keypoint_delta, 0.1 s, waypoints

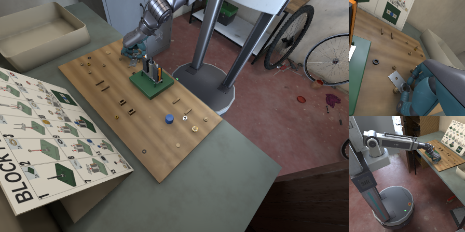R -127 508 582, -1 100 0, -98 -1 -20, 4, tips 18 30 104, 18 63 104, 7 34 83, -8 30 74, -17 31 66. Base. Camera 1325, 9 86 50, 99 -11 0

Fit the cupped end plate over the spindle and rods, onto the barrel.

R499501501497499497506500499t500506498i501495499m500498495r500499495l501500496 B500500500
